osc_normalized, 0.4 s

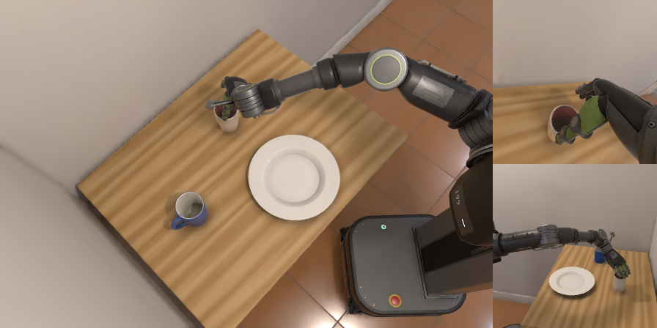R 652 -377 144, 34 -1 -94, -1 -100 0, 83, tips 16 -2 113, 25 100 110, 7 102 114, -11 102 110, -29 98 91. Camera 550 228 1106, 4 -39 -92, -100 2 -5

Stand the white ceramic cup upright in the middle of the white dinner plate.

[0.012, 0.000, -0.189, 0.000, 0.000, 0.000, -1.00, 0.000, 0.000, 0.000, 0.000, 0.000, 0.000, 0.000, 0.000, 0.000, 0.000, 0.000, 0.000, 0.000, 0.000, 0.000]
